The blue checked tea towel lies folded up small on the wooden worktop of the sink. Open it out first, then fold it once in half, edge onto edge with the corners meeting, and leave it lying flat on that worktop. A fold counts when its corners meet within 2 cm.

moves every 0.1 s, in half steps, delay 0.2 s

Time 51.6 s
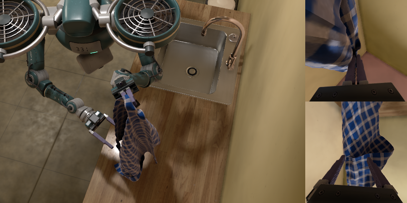C564 R466787346579508440560500580070e373778415 L485691341525436427587482546003e498767414

R498498500 L500500500500502502500
R486496508 L500498502498510510500
R474492516e466494504 L500498502496520518500
R464488522500496500500e450486503 L498498502494524524500
R464484524500490500500 L498498502494526526500
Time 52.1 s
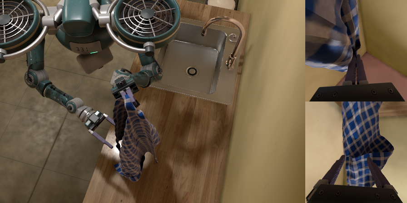C564 R463786348579508440560500580070e370778415 L485691341524437426591488540003e498768414

R470482522500484498500 L498496504494526526500
R482482516500480498500 L500496504494526526500
R490482512498478498500 L498498502494526526500
R492482510498478498500 L498498502494528526500
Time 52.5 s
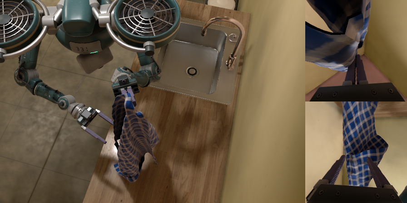C564 R457782352585508447553500585070e360773414 L485690342521438425597506523003e496769415

R496484510500478498500 L498496502494528526500
R498484508500478498500 L498496502494526526500
R498484508500476498500 L498498502494526526500
R498486508500476498500 L498498502494526526500
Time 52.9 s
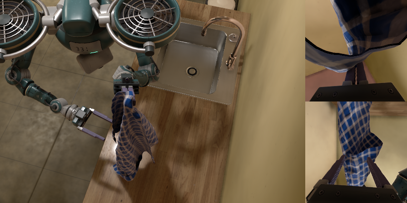C564 R456779354592506461539500592070e357764409 L484690342518438424597524504003e494771415

R498486508498478498500 L500498502494528526500
R498484508498478498500 L500498504494528526500e498504502
R500484508498478498500 L498498504494526526500
R500486508500480498500 L498496502494526526500
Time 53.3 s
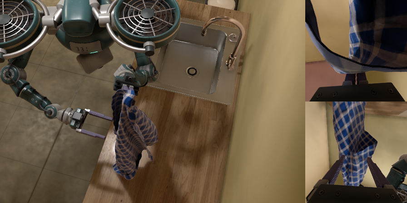C564 R456776356597504476524500597070e357758406 L484690343515438423590541484003e493772416

R500492506500486498500 L498496502494526526500
L498498502494528526500
R500500500 L498498504494528526500
L498498502494528526500
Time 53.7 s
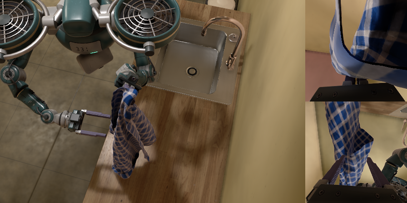C564 R456774357599503486514500599070e360756404 L484689343512437423577555467003e490773416

L500496502494526526500
L500498502496524524500
L498498502498516516500
hold
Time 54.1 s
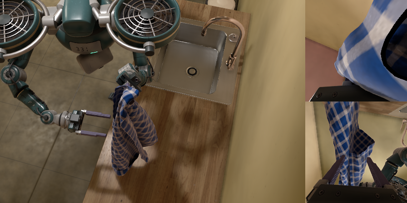C564 R456774357599503486514500599070e360756404 L483689343509436423560565453003e488774417

hold
hold
hold
hold
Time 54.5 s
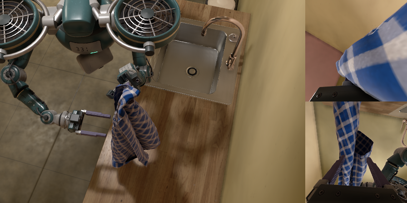C564 R456774357599503486514500599070e359756404 L483689344508436423555567450003e488774417

hold
hold
hold
hold
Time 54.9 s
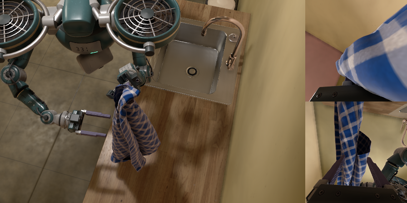C564 R456774357599503486514500599070e359756404 L483689344508436423555567450003e488774417

hold
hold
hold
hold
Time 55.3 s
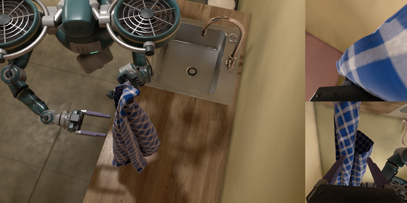C564 R456774357599503486514500599070e359756404 L483689344508436423555567450003e488774417

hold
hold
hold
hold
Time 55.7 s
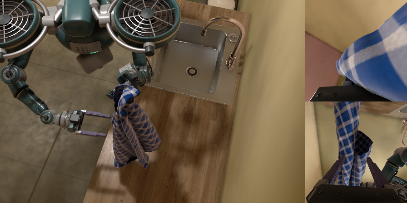C564 R456774357599503486514500599070e359756404 L483689344508436423555567450003e488774417

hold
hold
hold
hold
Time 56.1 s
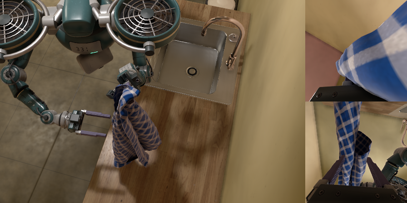C564 R456774357599503486514500599070e359756404 L483689344508436423555567450003e488774417

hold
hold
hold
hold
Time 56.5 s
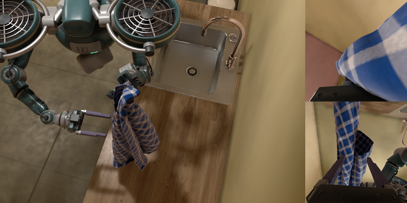C564 R456774357599503486514500599070e359756404 L483689344508436423555567450003e488774417

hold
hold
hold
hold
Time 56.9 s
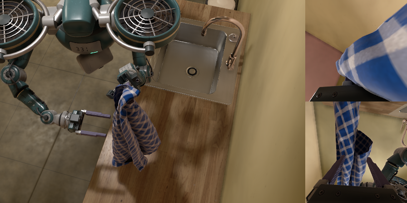C564 R456774357599503486514500599070e359756404 L483689344508436423555567450003e488774417

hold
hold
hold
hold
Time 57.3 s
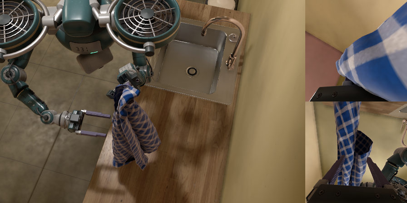C564 R456774357599503486514500599070e359756404 L483689344508436423555567450003e488774417

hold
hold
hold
R500498502
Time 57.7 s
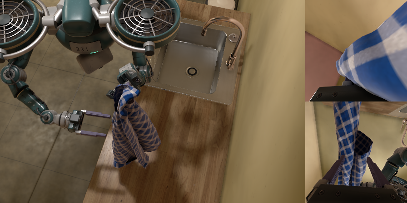C564 R456774357599503486514500599070e359756404 L483689344508436423555567450003e488774417

R502492512
R506486524
R510480532
R512480532
R520484522
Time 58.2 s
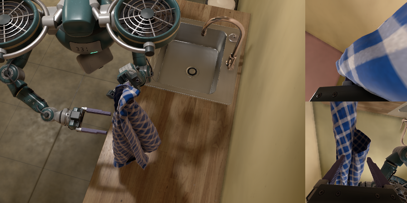C564 R457771362599503486514500599070e357755404 L483689344508436423555567450003e488774417

R528492510
R534496502
R536500498
R534500496
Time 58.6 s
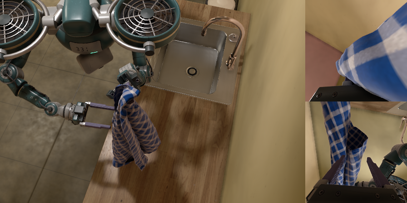C564 R462770364599503486514500599070e358755404 L483689344508436423555567450003e488774417

R530500496
R518500498
R508500498
hold
